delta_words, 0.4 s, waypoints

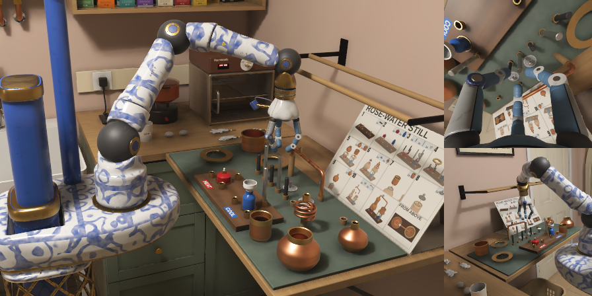R 190 545 1339, 0 100 -1, 80 1 60, 29, tips 0 -23 147, 20 11 147, -19 11 147. Base. Camera 708, 1 38 92, 100 -3 0

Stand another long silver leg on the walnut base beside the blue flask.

R right 2 down 13 away 3 tipaway 0 open 1t500500500i500500500m499500499 B500500500
